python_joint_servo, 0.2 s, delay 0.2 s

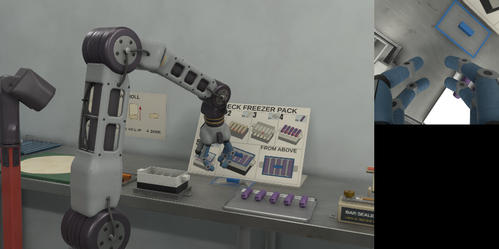R joints 22 1 112 16 48 20, 794 -133 105, 39 7 -92, 60 -78 19, 30, tips 18 -26 146, 18 19 146, -18 20 146, -18 -20 146. Torso joints 192. Base. Camera -554 -595 432, 91 38 -14, 39 -92 3
arm.servo_j([0.380, 0.012, 1.959, 0.285, 0.844, 0.348])
arm.gripper.move(0.030)
arm.move_thumb(0.018, -0.026, 0.146)
arm.move_index(0.018, 0.019, 0.146)
arm.move_middle(-0.018, 0.020, 0.146)
arm.move_ring(-0.018, -0.020, 0.146)
torso.move(0.192)
base.move(0.000, 0.000, 0.000)

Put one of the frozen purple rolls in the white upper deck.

arm.servo_j([0.484, 0.027, 1.979, 0.400, 0.705, 0.456])
arm.gripper.move(0.024)
arm.move_thumb(0.018, -0.021, 0.147)
arm.move_index(0.018, 0.017, 0.146)
arm.move_middle(-0.018, 0.017, 0.146)
arm.move_ring(-0.018, -0.017, 0.146)
